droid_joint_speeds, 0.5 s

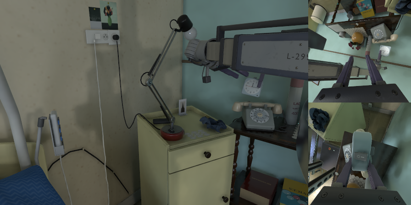R joints 55 128 127 12 -98 114, 451 -649 978, 9 24 -97, 22 -95 -21, 40. L joints -23 37 52 64 -94 -74, 401 -211 1104, -42 -79 -44, 90 -32 -29, 38. Torso joints 720. Camera 82 632 1243, 66 -69 -28, -73 -69 -2

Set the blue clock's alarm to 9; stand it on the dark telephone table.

[0.10, 0.043, 0.043, -0.38, 0.25, 0.73, 0.63, 0.00, 0.000, 0.000, 0.00, 0.00, 0.00, 0.52, 0.000]
